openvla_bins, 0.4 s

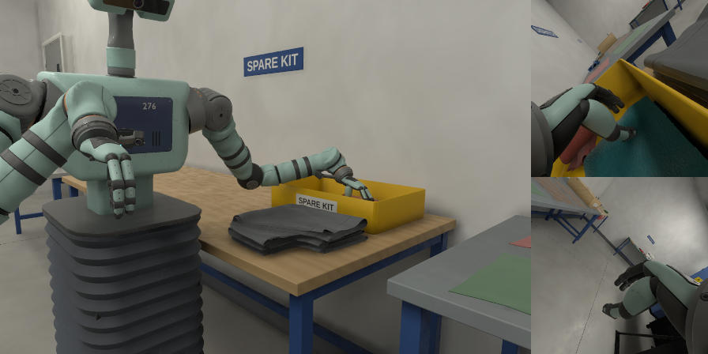R -198 44 533, 17 98 -10, 51 -18 -84, 37, tips 13 14 104, 17 64 105, 3 64 105. L 297 104 1234, 8 99 -9, -66 12 74, 39, tips 13 -14 105, 18 -65 106, 3 -65 105. Base. Camera 349, 0 -99 -16

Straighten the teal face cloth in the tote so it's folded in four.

128 128 128 128 128 128 117 128 128 128 128 128 128 128 128 128 128 122 127 131 128 132 124 128 128 128 128 128 128 128 128 128 128 128 128
